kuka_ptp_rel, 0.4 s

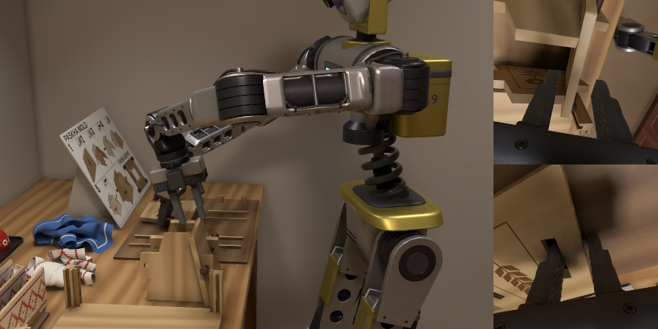R joints 33 51 -56 87 41 -70 64, 464 -355 777, 23 -18 -96, 49 87 -5, 25. L joints 89 8 -109 75 106 -81 140, 418 13 918, -26 7 -96, -93 24 27, 34. Torso joints 469. Base. Camera 524 1278 1388, -17 -95 -27, -98 17 0

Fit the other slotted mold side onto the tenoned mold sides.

R: PTP_REL {A1 -0.12, A2 -0.32, A3 -0.10, A4 -0.57, A5 -0.20, A6 0.38, A7 -0.07}
